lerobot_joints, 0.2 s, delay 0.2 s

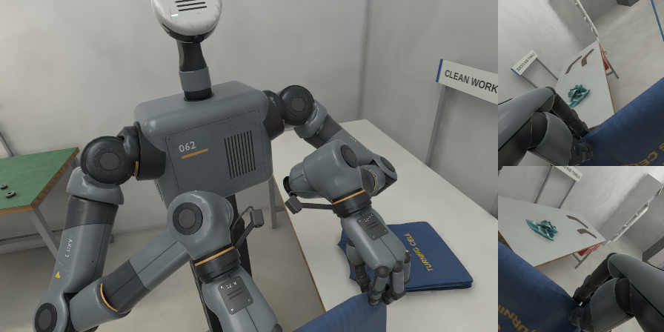R joints 25 37 -38 140 11 -103 58, 482 -100 1206, 14 1 -99, 99 1 14, 2, tips 17 34 124, 24 53 126, 6 53 125, -13 48 121. L joints 27 41 -39 140 14 -101 61, 486 102 1206, 14 -1 -99, -99 1 -14, 4, tips 17 -33 124, 24 -53 126, 6 -54 125, -13 -49 122. Torso joints 841. Base. Camera 694 -183 1655, -79 35 -51, 46 88 -11
{"right_j1.pos": 25.3, "right_j2.pos": 36.8, "right_j3.pos": -37.8, "right_j4.pos": 140.5, "right_j5.pos": 11.2, "right_j6.pos": -102.8, "right_j7.pos": 57.7, "right_grip.pos": 2, "right_thumb_x.pos": 16.7, "right_thumb_y.pos": 34.3, "right_thumb_z.pos": 123.8, "right_index_x.pos": 24.0, "right_index_y.pos": 53.5, "right_index_z.pos": 125.8, "right_middle_x.pos": 5.6, "right_middle_y.pos": 52.7, "right_middle_z.pos": 124.6, "right_ring_x.pos": -12.6, "right_ring_y.pos": 47.7, "right_ring_z.pos": 121.3, "left_j1.pos": 27.1, "left_j2.pos": 40.8, "left_j3.pos": -38.7, "left_j4.pos": 140.5, "left_j5.pos": 14.1, "left_j6.pos": -101.0, "left_j7.pos": 60.6, "left_grip.pos": 5, "left_thumb_x.pos": 17.0, "left_thumb_y.pos": -32.6, "left_thumb_z.pos": 124.2, "left_index_x.pos": 24.0, "left_index_y.pos": -52.9, "left_index_z.pos": 125.7, "left_middle_x.pos": 5.6, "left_middle_y.pos": -54.0, "left_middle_z.pos": 125.3, "left_ring_x.pos": -12.7, "left_ring_y.pos": -48.8, "left_ring_z.pos": 121.6, "t1.pos": 841.2, "forward.pos": 0.0, "left.pos": 0.0, "turn_left.pos": 0.0}

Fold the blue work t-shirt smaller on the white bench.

{"right_j1.pos": 25.2, "right_j2.pos": 36.8, "right_j3.pos": -37.9, "right_j4.pos": 141.0, "right_j5.pos": 11.0, "right_j6.pos": -103.1, "right_j7.pos": 57.8, "right_grip.pos": 0, "right_thumb_x.pos": 19.4, "right_thumb_y.pos": 55.0, "right_thumb_z.pos": 116.4, "right_index_x.pos": 23.0, "right_index_y.pos": 40.2, "right_index_z.pos": 119.7, "right_middle_x.pos": 5.6, "right_middle_y.pos": 46.5, "right_middle_z.pos": 121.6, "right_ring_x.pos": -12.1, "right_ring_y.pos": 47.1, "right_ring_z.pos": 121.0, "left_j1.pos": 26.8, "left_j2.pos": 40.9, "left_j3.pos": -38.8, "left_j4.pos": 141.2, "left_j5.pos": 13.8, "left_j6.pos": -101.3, "left_j7.pos": 60.7, "left_grip.pos": 0, "left_thumb_x.pos": 19.4, "left_thumb_y.pos": -54.6, "left_thumb_z.pos": 116.4, "left_index_x.pos": 23.0, "left_index_y.pos": -40.3, "left_index_z.pos": 120.3, "left_middle_x.pos": 5.6, "left_middle_y.pos": -46.7, "left_middle_z.pos": 121.7, "left_ring_x.pos": -12.2, "left_ring_y.pos": -48.1, "left_ring_z.pos": 120.4, "t1.pos": 841.3, "forward.pos": -37.2, "left.pos": 0.0, "turn_left.pos": 0.1}
